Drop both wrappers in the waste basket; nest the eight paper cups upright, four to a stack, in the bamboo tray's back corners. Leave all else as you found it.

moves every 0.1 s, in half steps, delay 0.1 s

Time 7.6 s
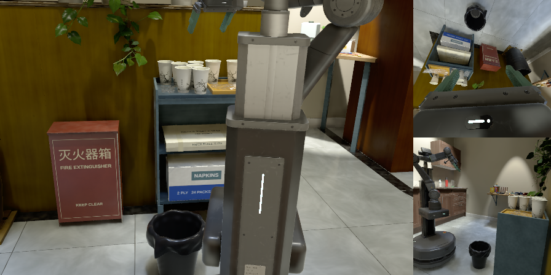C520 R503528564468584544419500441110e580502469

B569467522
B569467522
B568467522
B567467522
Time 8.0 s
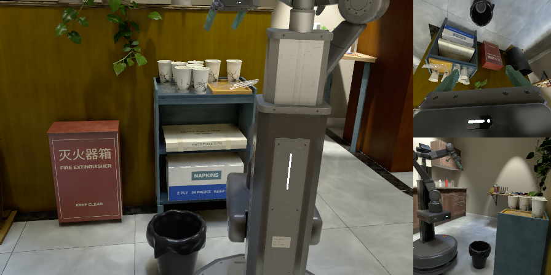C520 R514528590465584542423500436110e597502500

B567468522
B566469522
B565469521
B563470521
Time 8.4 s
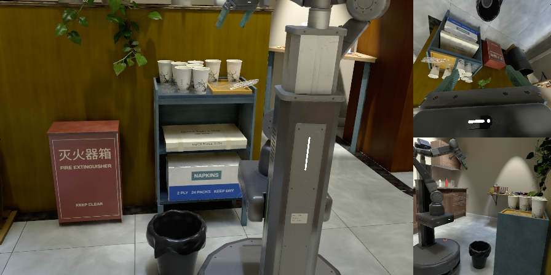C520 R523528616463584539428500431110e612502532

B561470520
B559471519
B557472519
B555474518
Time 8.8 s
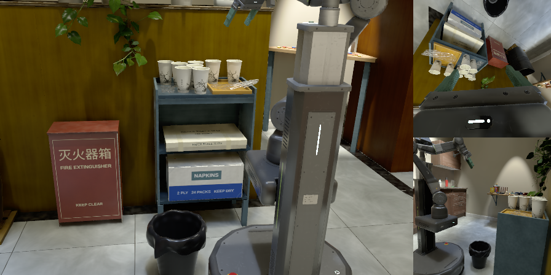C520 R530528640460584537432500427110e623502562

B552475517
B549476516
B546478515
B543479514
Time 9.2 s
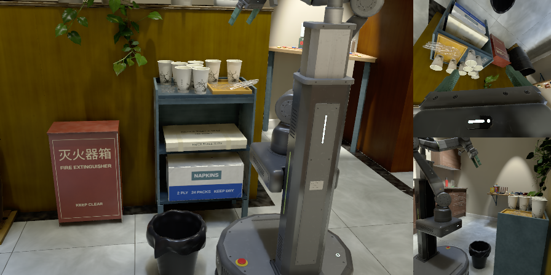C520 R535528661459584535436500423110e632502588

B540481513
B536482512
B532484511
B528486509
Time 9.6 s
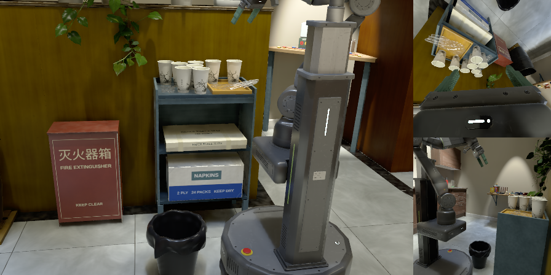C520 R537528676457584533439500421110e637502608

B525488508
B521490507
B517492506
B512493504
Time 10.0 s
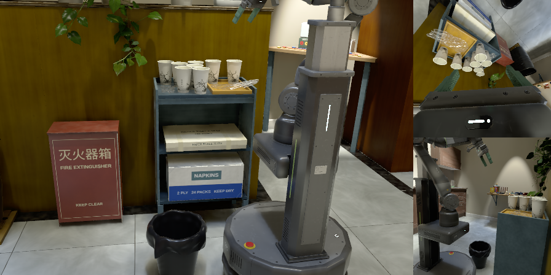C520 R538528686457584532440500420110e640502621

B508495502
B504498501
hold
hold
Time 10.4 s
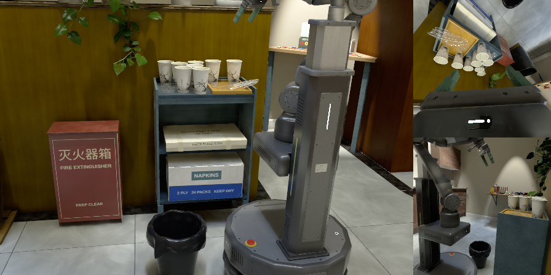C520 R539528689456584532441500419110e642502626

hold
hold
R489526508500502500460
R478552515500506500500
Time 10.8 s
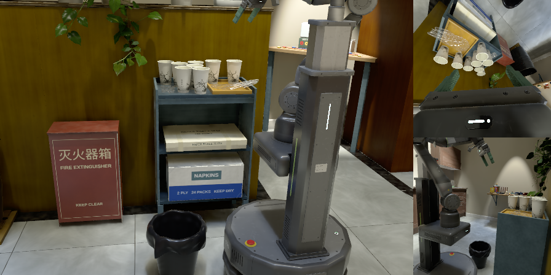C520 R539528689456584532441500419110e642502626

R469576523500510500500
R463590526500510500500
R461596526500510500500
R462596528500510500500
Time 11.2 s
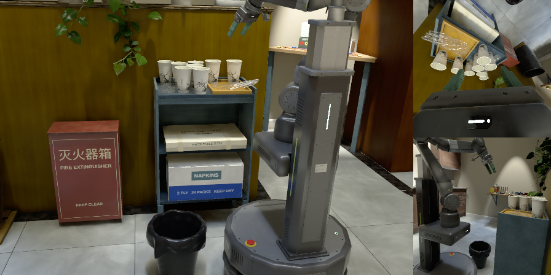C520 R532545694459584535436500423074e637500627

R464596530500512502500
R466594531500512502500
R474592542500512500500
R486588555502512500500
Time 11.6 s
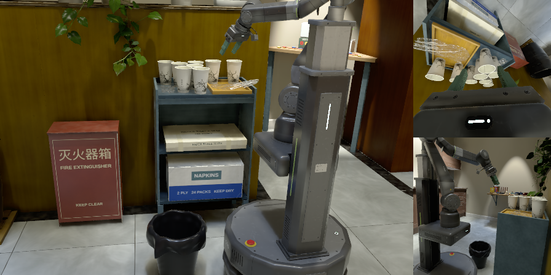C520 R524566700461584538429500429070e625495631

R500578569502510502500
R516564579500510502500
R530550589500510500500
R538540593502508500500
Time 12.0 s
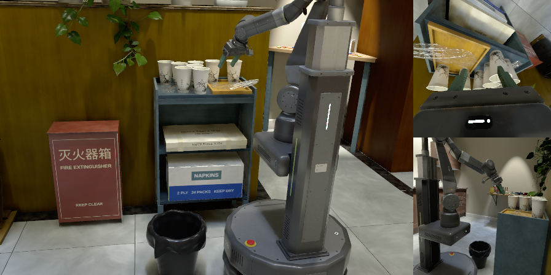C520 R525582715464584541424500435070e608491635

R543534595502508500500
R545532594500510500500
R546530592500510500500
R544528588502508500500
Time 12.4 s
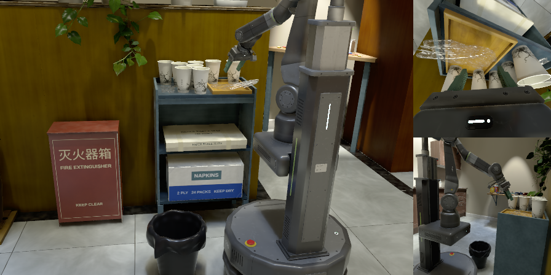C520 R534590735467584543420499440070e594490642

R531526570
R519522546502504500500
R510510523
hold
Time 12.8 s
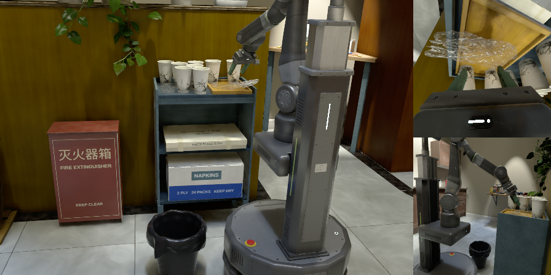C520 R540596748468583545418500443070e587491653

hold
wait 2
R500500500
R497514505
R490540514
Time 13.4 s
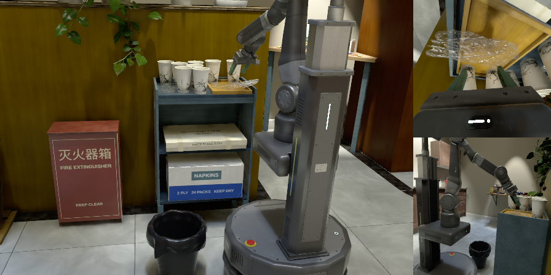C520 R540596748468583546418500443070e587491653

R485558520
R483562523
R487554520
R490542514
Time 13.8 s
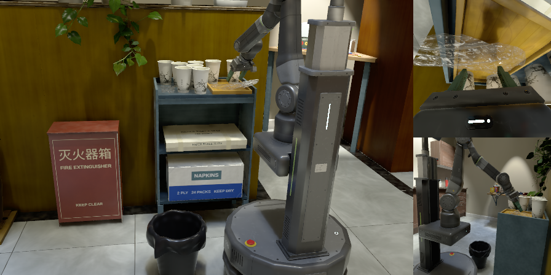C520 R537608753469583545418500443070e577494666

R495528507500500500460
R498514502500498500460
R500504500500500500490
R502502500500500500490
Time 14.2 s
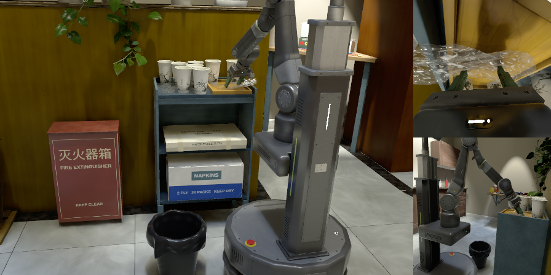C520 R535613754468583545418500442063e575495670

R502502500500500500490
R502502500500500500490
R500502498500500500490
R500502498500500500490
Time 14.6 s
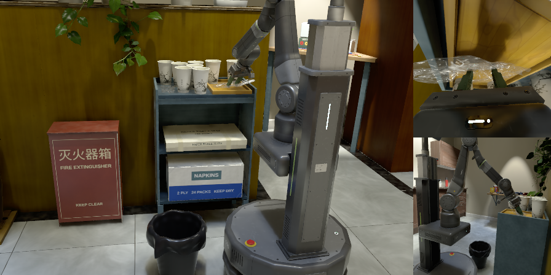C520 R536613755468583546418500443033e575495670

R502502498500500500490
R502502500500500500490
R502502500498500500490
R500502498498500500490
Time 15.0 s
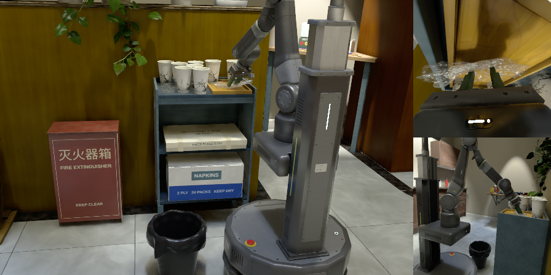C520 R536613755468583546418500443045e575495670

R500502498500500500490
R502502498500500498492
R502502500500500498490
R502502500500500500490
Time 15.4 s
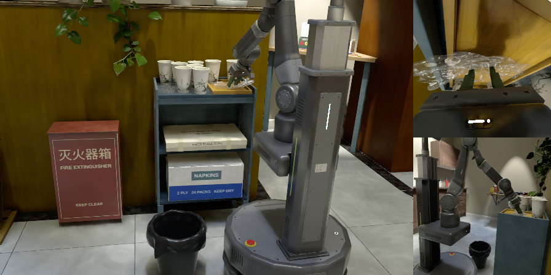C520 R536613754468583545418500443032e575495670

R502502498500500500490
R502502498500500500493
R500502498498500500490
R500502500498500500492
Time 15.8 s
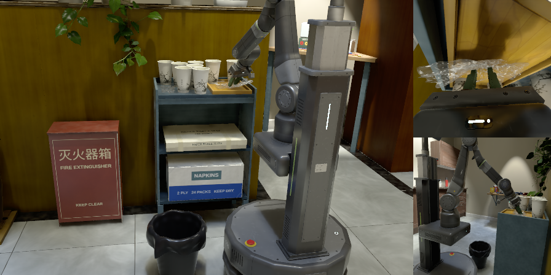C520 R536613755468583546418500443017e575495670

R500502500500500500495
hold
hold
hold
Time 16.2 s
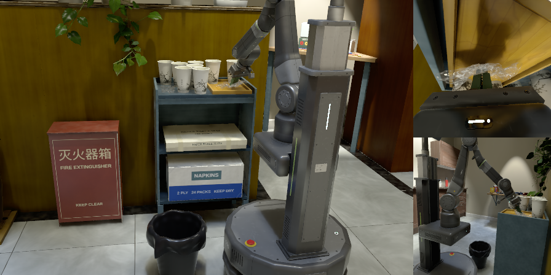C520 R535613755468583546418500443002e575495670

hold
R507480491
R513456482
R518430473
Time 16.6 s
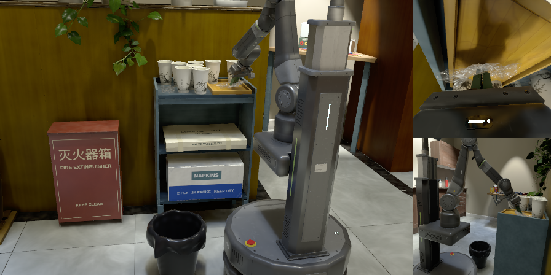C520 R536612754468583545418500443002e576495668

R519418465
R518414457
R517422453
R512440460
